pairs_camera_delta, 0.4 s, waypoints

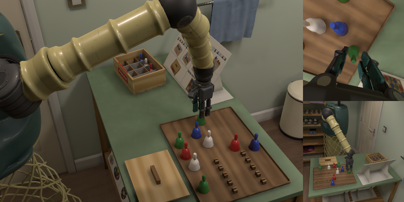R 220 41 1618, 4 78 63, -46 -54 70, 38. Base. Camera 1125, -4 -78 -62

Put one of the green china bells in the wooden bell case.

position x=+1 y=+0 z=+0 grip=-30 | base forward=+0 left=+0 turn_left=+0.0
